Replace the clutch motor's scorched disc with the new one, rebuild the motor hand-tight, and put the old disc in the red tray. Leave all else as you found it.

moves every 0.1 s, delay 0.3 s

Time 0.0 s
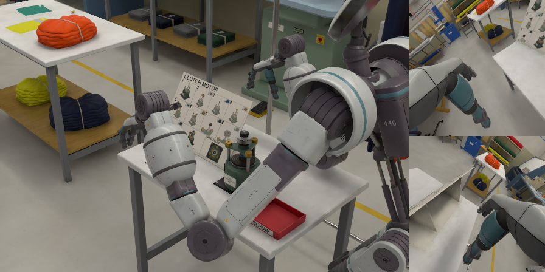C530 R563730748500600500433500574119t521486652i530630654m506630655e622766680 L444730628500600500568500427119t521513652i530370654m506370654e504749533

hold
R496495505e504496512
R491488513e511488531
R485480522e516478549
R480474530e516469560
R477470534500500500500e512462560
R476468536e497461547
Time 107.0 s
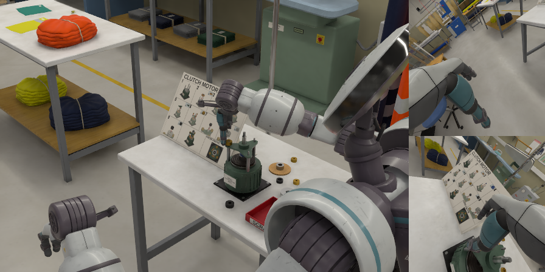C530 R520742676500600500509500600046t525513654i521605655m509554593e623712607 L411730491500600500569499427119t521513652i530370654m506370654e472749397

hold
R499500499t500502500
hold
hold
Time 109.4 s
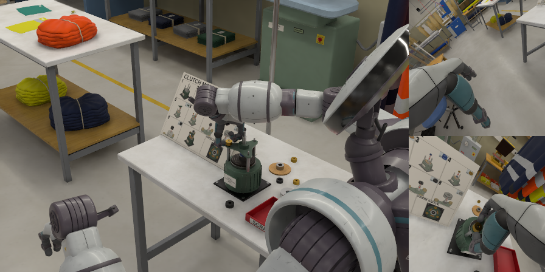C530 R523747665500600500584500554018t524529633i526582635m509554593e608683614 L412730492500600500569500427119t521513652i530370654m506370654e472749398

Rt500504500i500495500
Rt500502500i499500500
Rt500503498i500497498m500500499
Rt501507497i502493496m500500496
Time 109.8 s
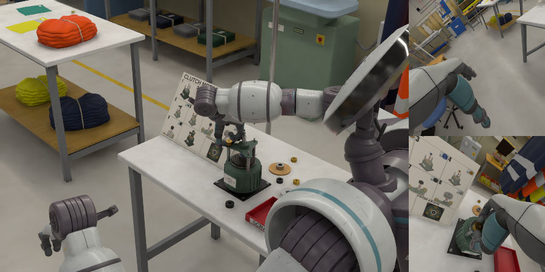C530 R523747665500600500584500554011t524534633i527576635m509554593e608683614 L412730492500600500569500427119t521513652i530370654m506370654e472749398

Rt501511495i502488494
R500500500500499500500t501510496m500500496
R500500501500484500500t501511496i502488495m500500496
R501500501500466500500m500500496
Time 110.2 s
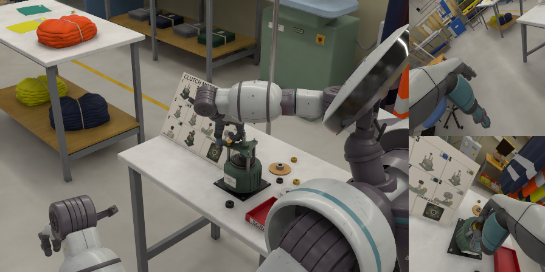C530 R523747665500600500584500554008t524536633i527575635m509554592e608683614 L412730492500600500569500427119t521513652i530370654m506370654e472749398

R502500502499455500500m500500496e546488507
R502501502499452501500i502487494m500500496
R501501501499452501500
R501501501499452501500m500500496
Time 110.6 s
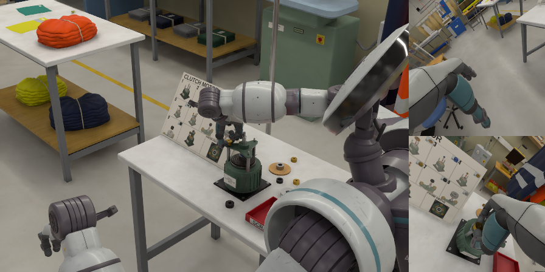C530 R523747665500600500570500572007t524537632i527575635m509554586e614682615 L411730492500600500569500427119t521513652i530370654m506370654e472749398

R500502501499452501500
R500502501499453502500
R501500501499467502500m500502498
R501499500
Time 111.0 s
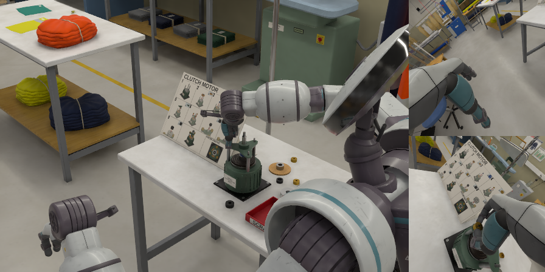C530 R523747666501600500508500600007t524537632i527574635m509554582e634678617 L412730492500600500569500427119t521513652i530370654m506370654e472749398

R501499500499497501500
hold
hold
hold
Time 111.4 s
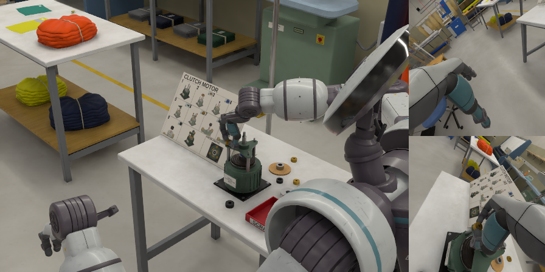C530 R523747667501600500462500592008t525537632i527575635m509556579e645678616 L412730492500600500569500427119t521513652i530370654m506370654e472749398

R501497500e501495500
R501493499
R501489499
R501490500
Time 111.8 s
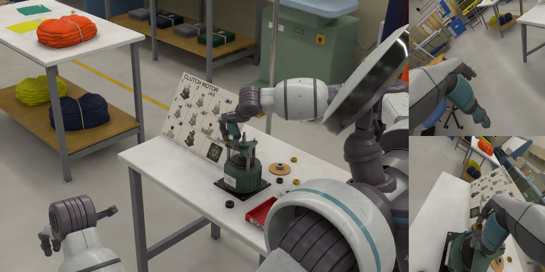C530 R523746667500600500461501592008t525537632i527575635m509556578e646678616 L412730492500600500569500427119t521513652i530370654m506370654e472749398

R501491500
hold
hold
hold
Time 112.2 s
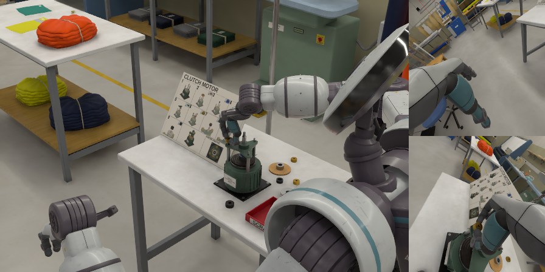C530 R523743667500600500462501592008t524537633i527574636m509556578e646676616 L411730492500600500569499427119t521513652i530370654m506370654e472749398

hold
hold
R500488500
R501476499
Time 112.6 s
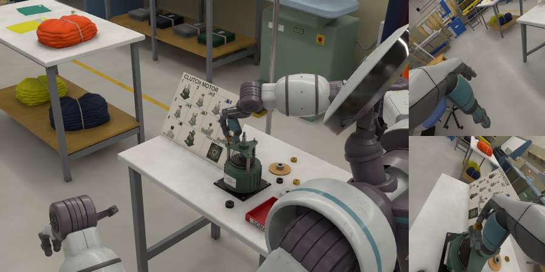C530 R524742667500600500462501592008t524537633i527574636m509556578e646676616 L412730492500600500569500427119t521513652i530370654m506370654e472749398

R508466498501501500500
R519467495500503500500e518485498
R537476492500506500500e534488494
R553490488500508500500e545491490
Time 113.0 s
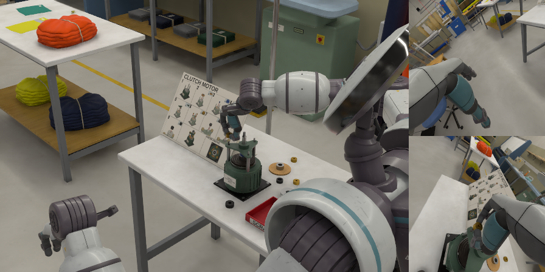C530 R523737667500600500462500592008t524537633i527574636m509556578e647674616 L412730492500600500569500427119t521513652i530370654m506370654e472749398

R562500486499509500500
R562500486499509500500
R562501486499509499500
R561502486499510499500
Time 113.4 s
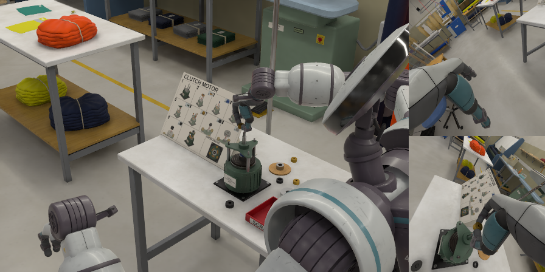C530 R537728663500600501469499595008t524537633i527574636m509556578e660669613 L411730491501600500569499427119t521513652i530370654m506370654e472749398

R561506485499510499500
R561511485499511499500
R559519486500511499500
R554528488500512499500
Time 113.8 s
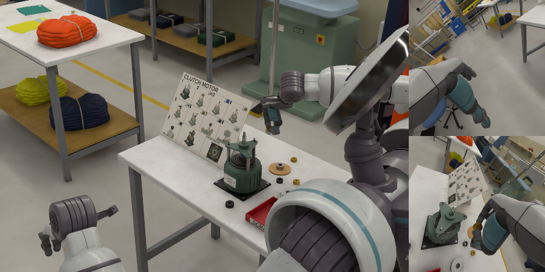C530 R563728658500600500482500598008t524537633i527574636m509556578e682668605 L412730492500600500569500427119t521513652i530370654m506370654e472749398

R545540490499513500500
R534549492499513500500
R521556495500511499500
R511560498500510499500t501510497i503487493e487509509
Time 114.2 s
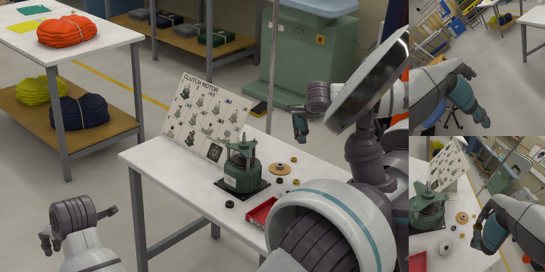C530 R587735652500600501498499600008t524537633i527574636m509556578e700667594 L412730491500600500569500427119t521513652i530370654m506370654e472749398

R504562499500510499500
R500560500500510500500
R500559499500509500500
R500552500501507500500
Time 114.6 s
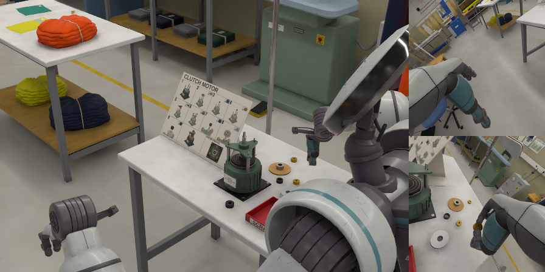C530 R598758649500600500515500599008t524537633i527574636m509556578e701670593 L412730491500600500569500427119t521513652i530370654m506370654e472749398

R501538500501505500500
R500524500
R500515500500501500500
R500512499
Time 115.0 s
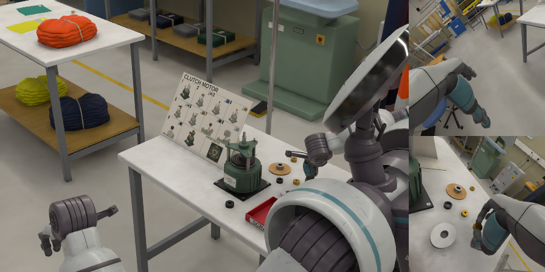C530 R598783649500600499527501596008t524537633i528574636m509556578e692678598 L412730492500600500569499427119t521513652i530370654m506370654e472749398

R500506500e496501502
Re497498502
hold
hold
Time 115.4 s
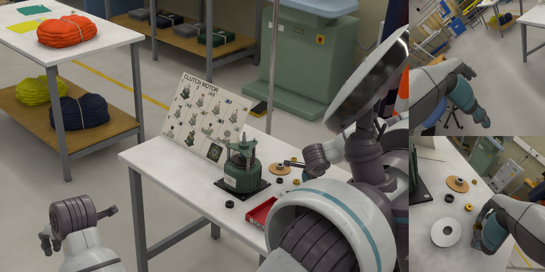C530 R598790649500600500530500595008t524537633i528574635m509556578e689681600 L412730491500600500569500427119t521513652i530370654m506370654e472749398

R500501500t501508497i501490495
R500499500500499500500t500503499i500497498
Rt500499500i501500500
R500499500i501500500
Rt500499500i500501500
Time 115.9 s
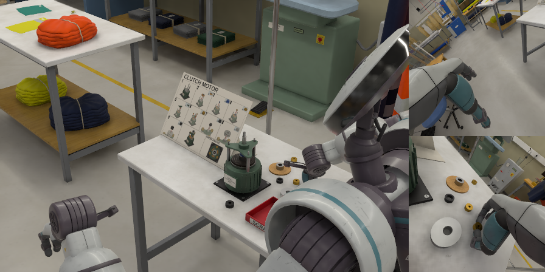C530 R598790649500600500530500595008t524536633i528574635m509556578e688680600 L412730491500600500569500427119t521513652i530370654m506370654e472749398

R500497500t500499500
R500488500500499500500t500497499i499503499
R500475500500497500500t500492501i498509499m500499504
R500459500499493500500t501490501i498512499m500498509
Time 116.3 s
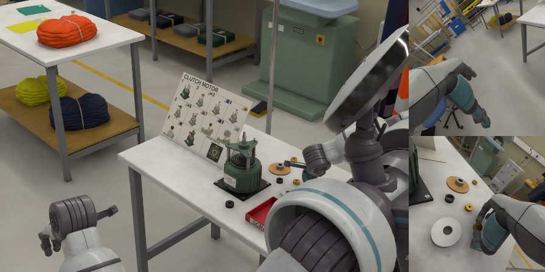C530 R598790649500600500529500596011t524535633i528576636m509556578e689680600 L412730492500600500569500427119t521513652i530370654m506370654e472749398

R499447500499488500500t500491502i498512500m500498509
R498440500500485500500t499493504i498509502m500500509
R495437501500483500500t499497502
R490437502499482500500t500499500m500500504
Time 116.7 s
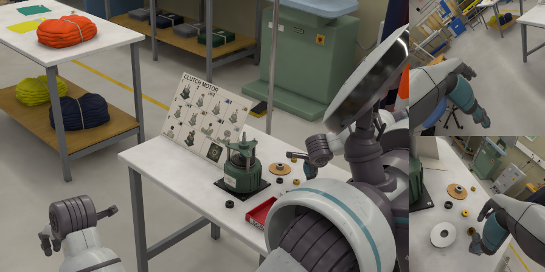C530 R598778649500600500522500597024t524526634i526586635m509554585e693676598 L412730492500600500569500427119t521513652i530370654m506370654e472749398

R485439503499481500500t501501498
R476443506499479500500
R466448508499478500500
R454459510499478501500e480497516
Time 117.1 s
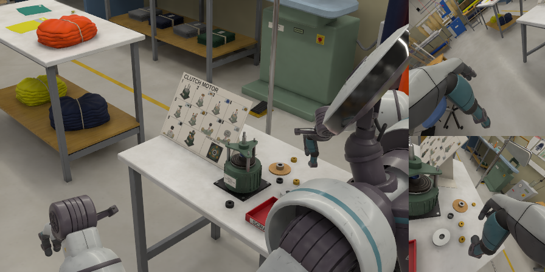C530 R595751650500600500497500600031t523522636i524593637m509554592e703669591 L412730491500600500569500427119t521513652i530370654m506370654e472749398

R446471512500479501500e470499522
R441483514500481500500e460503527
R438494514500483500500e455504528
R437499514500484501500
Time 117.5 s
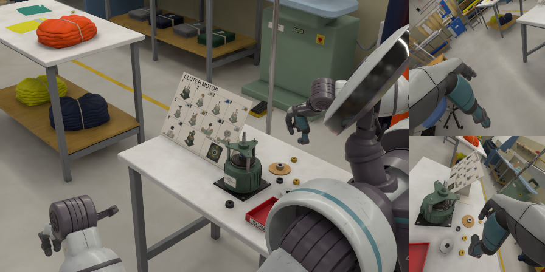C530 R580731653500600500466500594031t524522635i524593637m509554592e701666593 L412730491500600500569500427119t521513652i530370654m506370654e472749398

R438500514500484501500
R443509512500486501500
R451520510501488501500
R472534506501493501500e476511508
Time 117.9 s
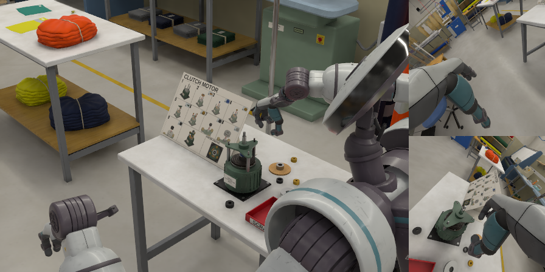C530 R554728659501600499444501583031t524522635i524593637m509554592e682667605 L412730492500600499569499427119t521513652i530370654m506370654e472749398

R491543503e489511503
R502539501
R503528499
R501514499
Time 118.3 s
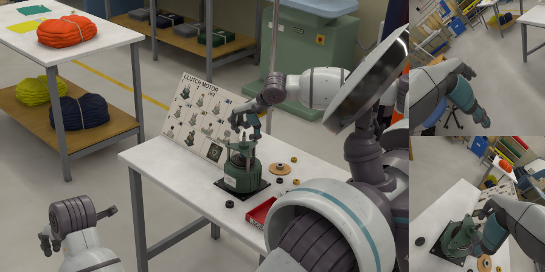C530 R536737663501600500432501574031t524522635i524593637m509554592e665671611 L411730492500600499569499427119t521513652i530370654m506370654e472749398

R500506499500500500500
hold
hold
Rt500502498i500499499
